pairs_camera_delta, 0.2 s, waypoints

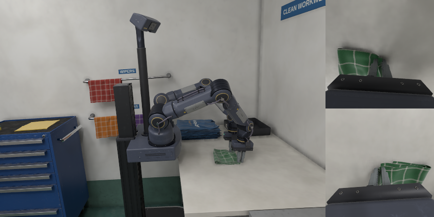R 454 303 1269, -1 95 30, -100 0 -2, 10. L 452 273 1408, 0 99 14, 100 1 -7, 13. Base. Camera 1420, -7 -97 -22

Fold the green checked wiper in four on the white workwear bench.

R: position x=-4 y=+3 z=+1 rotation rx=+0.0 ry=+0.0 rz=+0.3 grip=-3 | L: position x=-4 y=+2 z=+1 rotation rx=+0.0 ry=+0.0 rz=+0.2 grip=-5 | base forward=+0 left=+0 turn_left=+0.0
